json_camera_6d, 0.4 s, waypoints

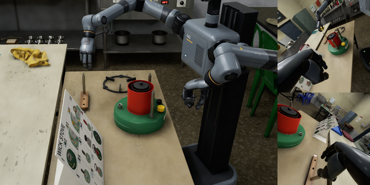R -257 -150 1749, -2 86 51, -15 50 -85, 33, tips 17 22 123, 26 71 124, 6 72 124, -13 40 67. L 209 45 1248, -5 86 50, 80 34 -49, 10, tips 16 -34 124, 25 -60 125, 6 -59 125, -13 -40 66. Camera 976, 4 -86 -51
{"right": {"position": [-0.257, -0.150, 1.749], "rotation": [0.988, 0.097, -0.122, -0.155, 0.500, -0.852], "gripper": 0.033, "thumb": [0.017, 0.022, 0.123], "index": [0.026, 0.071, 0.124], "middle": [0.006, 0.072, 0.124], "ring": [-0.013, 0.040, 0.067]}, "left": {"position": [0.209, 0.045, 1.248], "rotation": [0.595, -0.378, 0.710, 0.802, 0.335, -0.494], "gripper": 0.010, "thumb": [0.016, -0.034, 0.124], "index": [0.025, -0.060, 0.125], "middle": [0.006, -0.059, 0.125], "ring": [-0.013, -0.040, 0.066]}}

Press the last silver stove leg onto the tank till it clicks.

{"right": {"position": [-0.296, -0.134, 1.772], "rotation": [0.955, 0.168, -0.245, -0.296, 0.482, -0.824], "gripper": 0.033, "thumb": [0.017, 0.022, 0.123], "index": [0.025, 0.072, 0.124], "middle": [0.006, 0.072, 0.124], "ring": [-0.013, 0.040, 0.067]}, "left": {"position": [0.209, 0.045, 1.248], "rotation": [0.595, -0.378, 0.709, 0.802, 0.334, -0.495], "gripper": 0.010, "thumb": [0.016, -0.034, 0.124], "index": [0.024, -0.060, 0.125], "middle": [0.006, -0.059, 0.124], "ring": [-0.013, -0.040, 0.066]}}
